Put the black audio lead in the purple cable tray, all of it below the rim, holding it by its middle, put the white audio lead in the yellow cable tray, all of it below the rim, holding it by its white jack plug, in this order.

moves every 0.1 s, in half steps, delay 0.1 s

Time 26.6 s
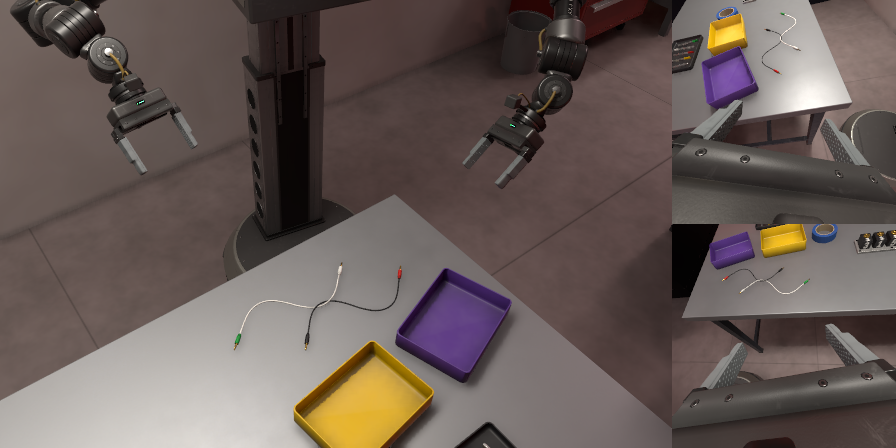C546 R428700486553567448433496426110e350668565 L586716498437561451463532587110e635642589

hold
B505500505
B518500517
B533501532
R509504490 L509508492 B546502544
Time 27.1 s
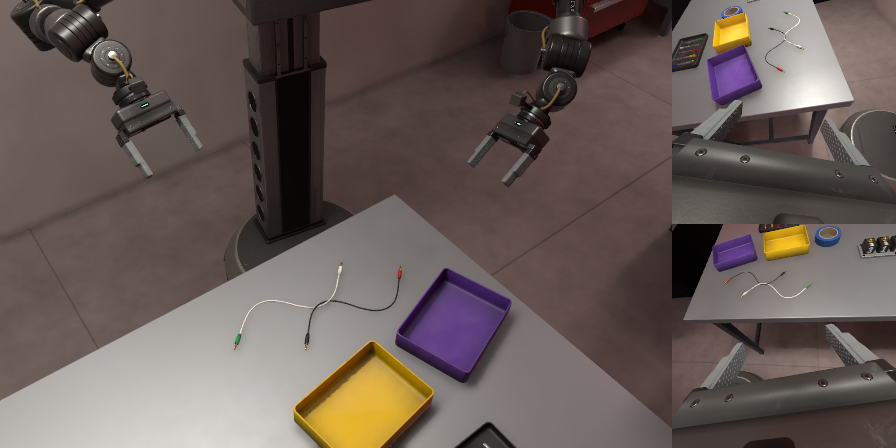C546 R434699481555566449436495424110e353668560 L591714499439561449460533586110e637642590

R513504488 L512510491 B552502550
B550502547
B542502540
B527501527
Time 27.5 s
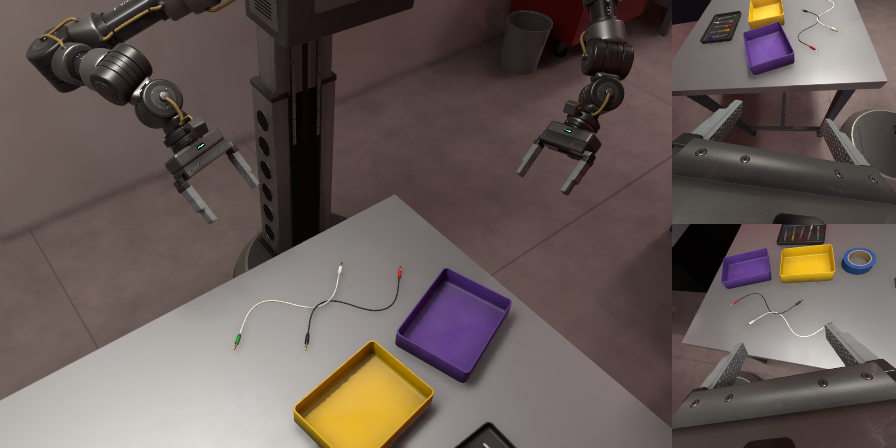C546 R467700455561567458447496415110e373668524 L620716495447561441448532580110e650642593

B511500510
R488496509 L488492505
hold
hold
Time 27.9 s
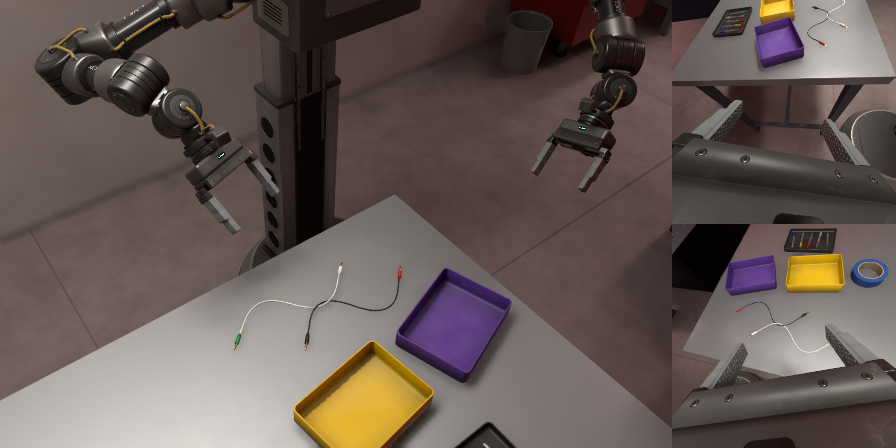C546 R473700451563567460450496414110e381668512 L625715496449560439446532578110e654642595

hold
hold
hold
hold
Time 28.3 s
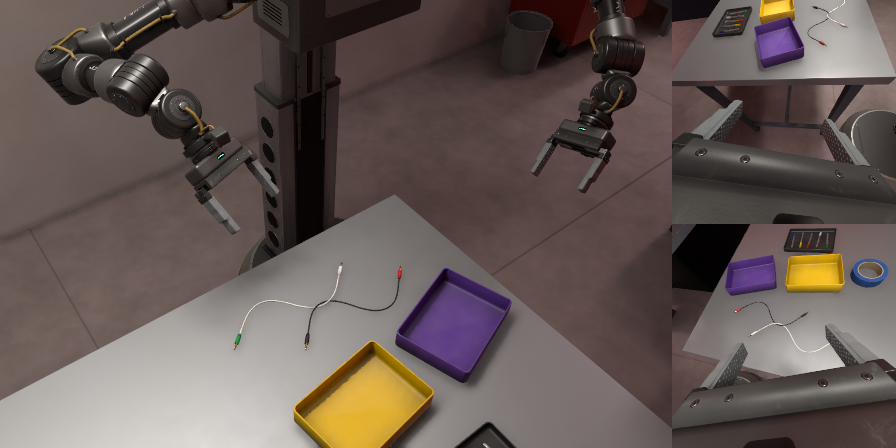C546 R474700451563567460450496414110e381668513 L626716495448560439446532578110e654642594

hold
hold
R504502497500500500493
R515510497501498503500
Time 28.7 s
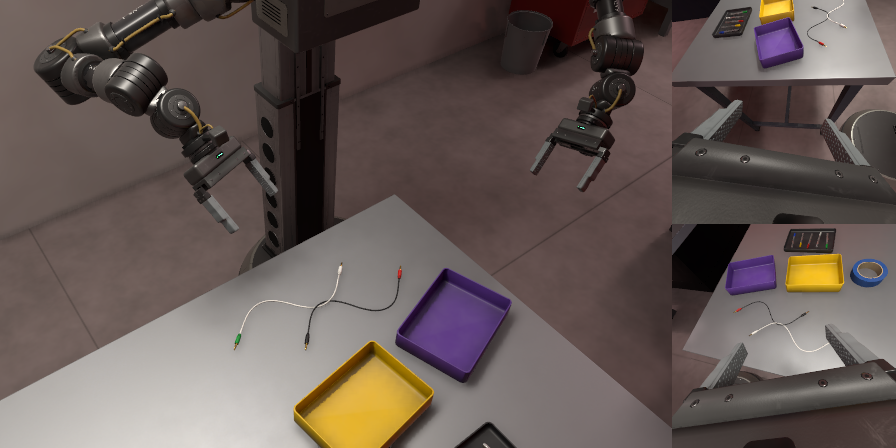C546 R473700451563567460450496414110e381668513 L625715495449561439446532578110e654642595

R531522494504498505479
R551540490505496507500
R568554485507494508477
R573558483508492511500
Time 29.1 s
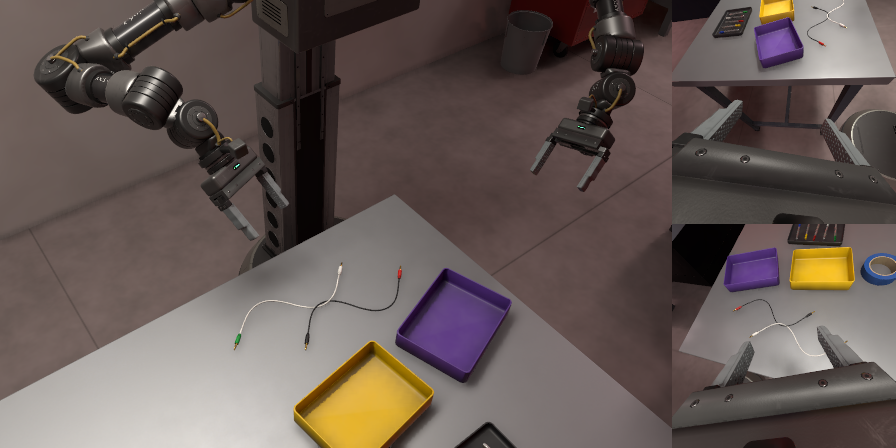C546 R482706449561570464452496412083e384667504 L625715496449561439446532578110e654642595

R573558483508492511482e564512412
R575558484508492511500e579540427
R577560485509492512483e595560440
R578558483509492512500
